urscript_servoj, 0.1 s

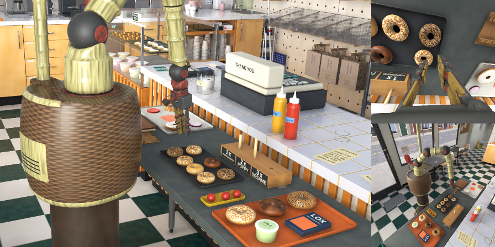R joints -10 46 26 98 14 -1 2, 586 97 950, 20 3 -98, 10 99 5, 26. Torso joints 504. Base. Camera -840 -1324 1674, 67 67 -33, 71 -70 4
servoj([-0.1754, 0.8013, 0.4458, 1.7097, 0.2428, -0.0254, 0.0334])
rq_move(204)
set_torso([0.504])
set_base([0.000, 0.000, 0.0000])

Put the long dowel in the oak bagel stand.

servoj([-0.1939, 0.9545, 0.1607, 1.8565, 0.2913, -0.0160, -0.0048])
set_base([0.000, 0.000, -0.0001])
